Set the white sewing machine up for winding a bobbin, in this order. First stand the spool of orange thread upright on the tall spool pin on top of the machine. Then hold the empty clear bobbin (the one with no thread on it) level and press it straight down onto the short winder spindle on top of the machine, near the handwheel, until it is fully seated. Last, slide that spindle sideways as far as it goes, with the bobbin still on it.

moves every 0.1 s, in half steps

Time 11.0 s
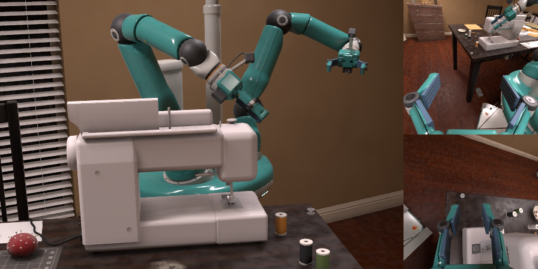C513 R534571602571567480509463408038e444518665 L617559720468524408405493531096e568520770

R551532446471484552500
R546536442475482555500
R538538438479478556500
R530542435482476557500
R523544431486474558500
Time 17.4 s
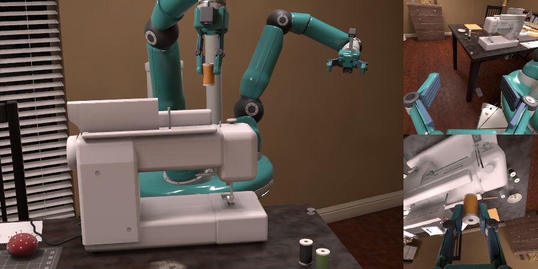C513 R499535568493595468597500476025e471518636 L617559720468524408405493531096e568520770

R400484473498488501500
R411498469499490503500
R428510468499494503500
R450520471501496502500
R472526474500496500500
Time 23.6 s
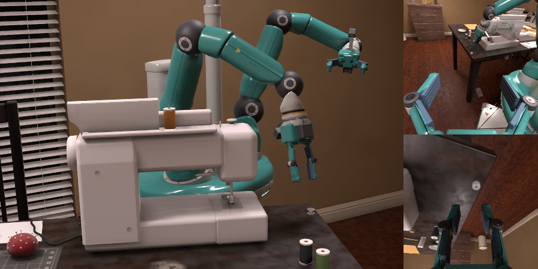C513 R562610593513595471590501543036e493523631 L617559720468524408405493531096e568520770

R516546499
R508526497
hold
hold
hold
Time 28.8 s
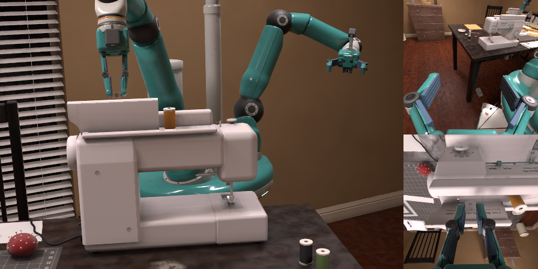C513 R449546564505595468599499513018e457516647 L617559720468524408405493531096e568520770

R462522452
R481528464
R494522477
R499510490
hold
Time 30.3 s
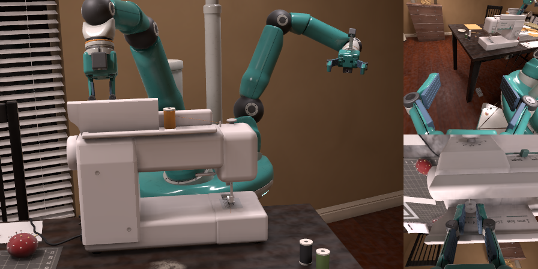C513 R443558554504595468599499511018e456518642 L617559720468524408405493531096e568520770

R498510501
R500512500
R500512500
R498512501
R498510501
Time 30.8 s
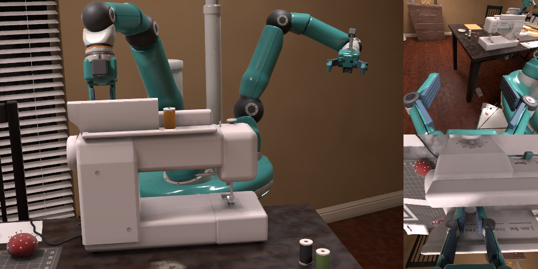C513 R443562554504595468599499511018e456518642 L617559720468524408405493531096e568520770

R500508500
R501506502
hold
hold
R500506500
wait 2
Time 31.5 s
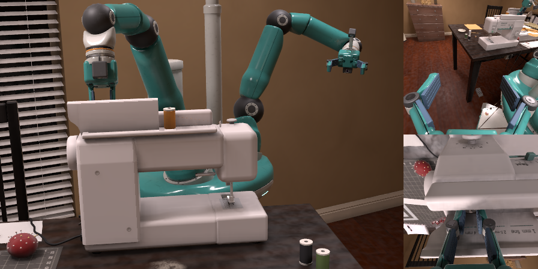C513 R443563554504594467599500511018e456518643 L617559720468524408405493531096e568520770

R497502499
R494500500
R489500499
R485500499
R485500499
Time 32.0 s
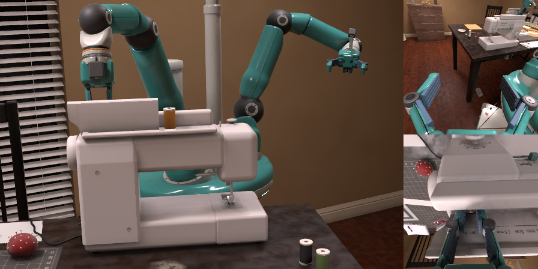C513 R441563554504594467599499511018e456518642 L617559720468524408405493531096e568520770

R487500498
R491500499
R489500499
R494500500
R498500501
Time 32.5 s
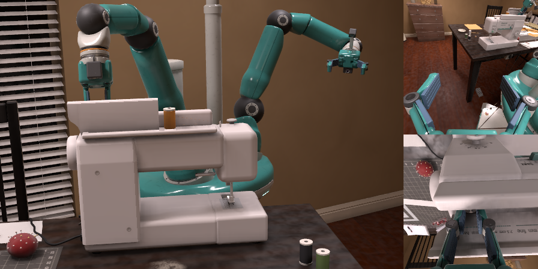C513 R440563554505594468599499511018e456519641 L617559720468524408405493531096e568520770

hold
hold
hold
R498500501500500500528
hold
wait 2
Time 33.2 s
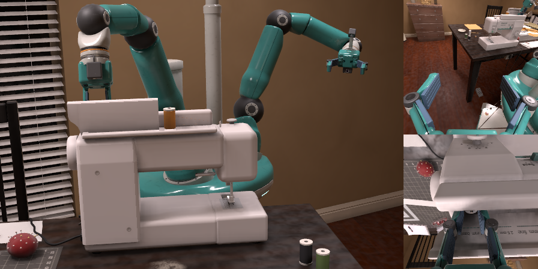C513 R440563554505594467599499511030e456519642 L617559720468524408405493531096e568520770

hold
hold
R501488502
R499474504
R498458507
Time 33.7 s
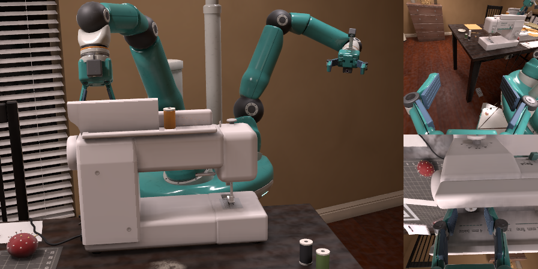C513 R440561555504594467599499511046e456519642 L617559720468524408405493531096e568520770

R498446513
R499440522
R500440532
R503448546
R504458560
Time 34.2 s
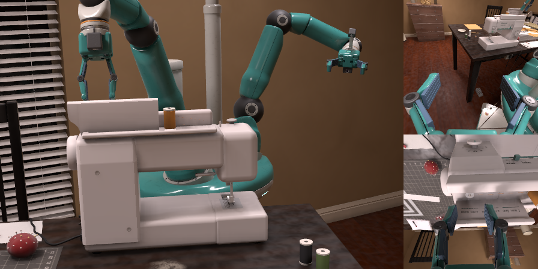C513 R440547561504594467599499511046e457517645 L617559720468524408405493531096e568520770

R504470568
R507480570
R507488563
R505492551
R503496533
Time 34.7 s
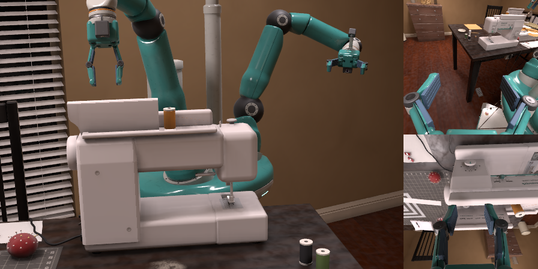C513 R442542578504594467599499511046e460513661 L617559720468524408405493531096e568520770

R501498515
hold
hold
hold
hold
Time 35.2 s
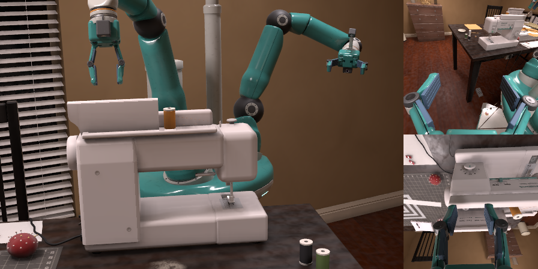C513 R442542580504594467599499511046e461513662 L617559720468524408405493531096e568520770

hold
hold
hold
hold
hold
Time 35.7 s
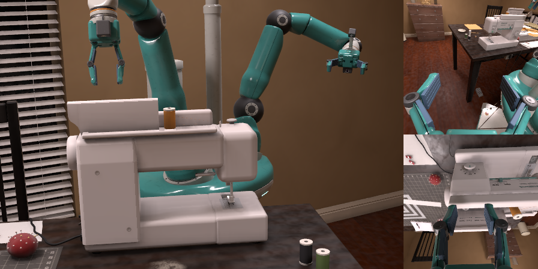C513 R442542580504594467599499511046e461513662 L617559720468524408405493531096e568520770

done
